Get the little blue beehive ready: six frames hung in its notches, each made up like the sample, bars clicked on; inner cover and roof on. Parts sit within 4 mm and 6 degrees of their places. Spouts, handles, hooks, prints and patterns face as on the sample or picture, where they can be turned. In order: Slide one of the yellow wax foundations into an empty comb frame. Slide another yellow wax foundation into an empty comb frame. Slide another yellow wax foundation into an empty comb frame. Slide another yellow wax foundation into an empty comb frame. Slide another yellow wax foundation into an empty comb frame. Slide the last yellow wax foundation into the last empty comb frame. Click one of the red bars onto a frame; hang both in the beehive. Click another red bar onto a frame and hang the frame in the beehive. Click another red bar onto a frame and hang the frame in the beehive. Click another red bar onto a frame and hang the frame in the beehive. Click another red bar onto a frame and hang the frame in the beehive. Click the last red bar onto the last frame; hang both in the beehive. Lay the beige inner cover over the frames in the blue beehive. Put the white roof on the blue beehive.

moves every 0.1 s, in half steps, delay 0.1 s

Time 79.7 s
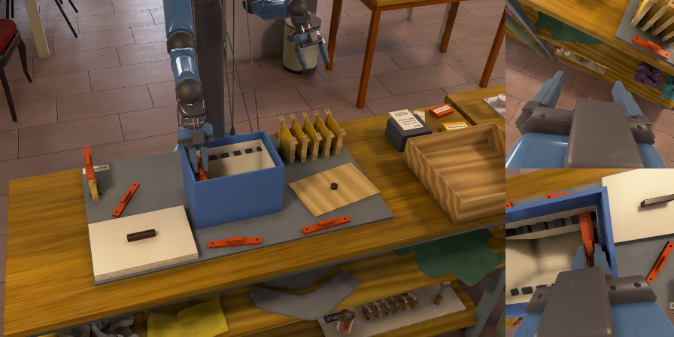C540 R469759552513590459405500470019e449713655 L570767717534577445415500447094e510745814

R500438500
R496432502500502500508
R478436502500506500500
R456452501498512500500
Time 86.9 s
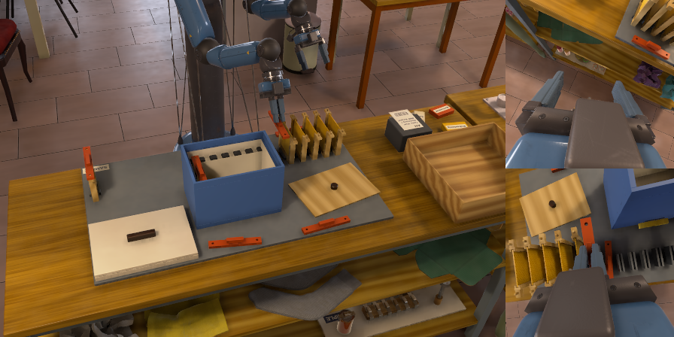C540 R529759614517581444404500471011e467742699 L570767717534577445415500447094e510745814

R536502513
R538504513
R530508511
R518512506
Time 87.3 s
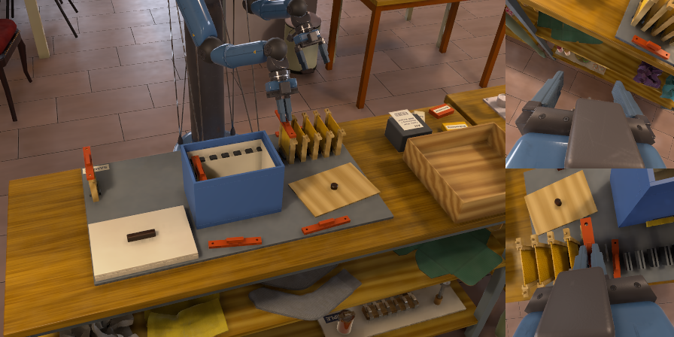C540 R536760616517581444404500471011e470741698 L570767717534577445415500447094e510745814

R506514502
R500514500
R500512500
R500510502
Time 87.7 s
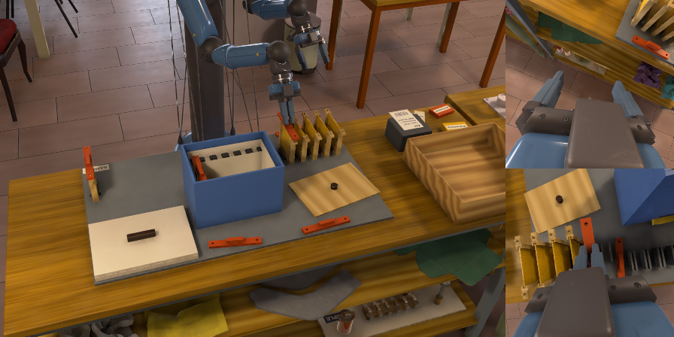C540 R538763616517581444404500471011e470740699 L570767717534577445415500447094e510745814

R500512502
R500516500
R500518500
R498526500
